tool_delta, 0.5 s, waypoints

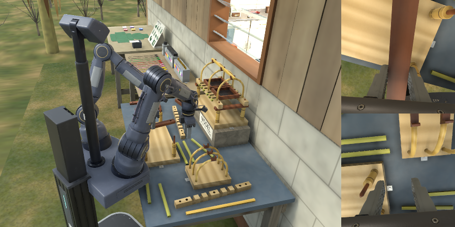R 99 852 1274, 0 100 0, 24 0 -97, 41. L -97 872 1387, 0 100 0, 44 0 -90, 29. Base. Camera 1093, 1 50 87, 100 -1 0

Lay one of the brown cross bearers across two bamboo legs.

R500500499501500500500 L483567517500500524471 B500500500
